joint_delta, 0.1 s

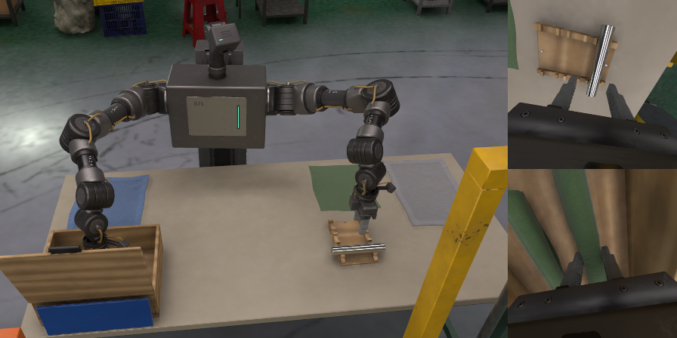R joints 105 25 -125 63 -59 18 36, 702 -319 70, 21 2 -98, 97 11 21, 32. L joints 127 50 -135 90 -75 23 40, 526 477 142, 0 0 -100, 100 10 0, 52. Torso joints 640. Base. Camera 1632 122 1259, -78 1 -63, 0 100 1

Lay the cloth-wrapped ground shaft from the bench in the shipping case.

R503503502508498497503468 L501502500503500499501500 B500500500
